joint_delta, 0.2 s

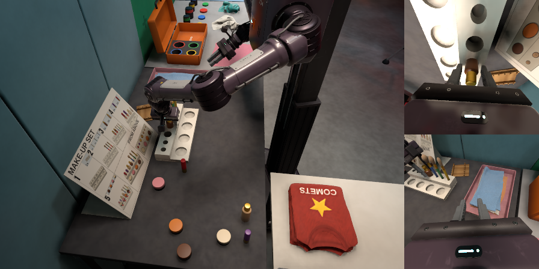R joints 28 86 -131 136 71 -13 -141, 258 -269 169, 81 14 -57, 17 -99 -1, 26. L joints 73 20 -106 71 -51 10 36, 491 18 70, -10 -36 -93, 97 -26 -1, 44. Torso joints 831. Base. Camera 442 918 963, -7 -67 -74, -99 14 -3

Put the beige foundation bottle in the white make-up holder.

R500497500497501499501500 L517514499519493506507500 T501 B500500500
